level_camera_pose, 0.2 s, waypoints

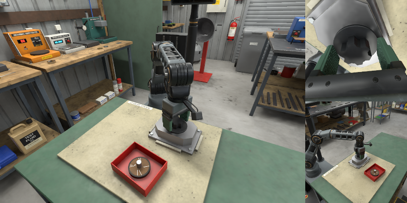R 77 370 437, 0 100 0, -80 0 -60, 76. Base. Camera 454, -2 54 84, 100 3 0
R519593359500600500420500440076 B500500500

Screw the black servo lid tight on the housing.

R519592359500600500420500440076
